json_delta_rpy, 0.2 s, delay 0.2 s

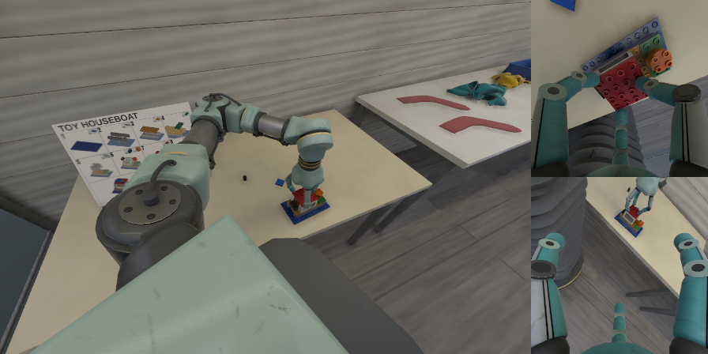R 384 -189 275, -4 83 -56, 100 3 -2, 142, tips 0 -82 147, 71 41 147, -71 41 147. L 402 234 90, 7 -2 -100, 96 -26 7, 56, tips 0 32 145, 35 -18 147, -34 -16 146. Base. Camera 74 57 576, 44 49 -75, 75 -67 0

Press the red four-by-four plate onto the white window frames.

{"right": {"rotation": {"roll": 0.1, "pitch": -0.1, "yaw": 0.0}}, "left": {"position": {"x": -0.5, "y": 0.0, "z": -2.2}, "grip": 0.29}}
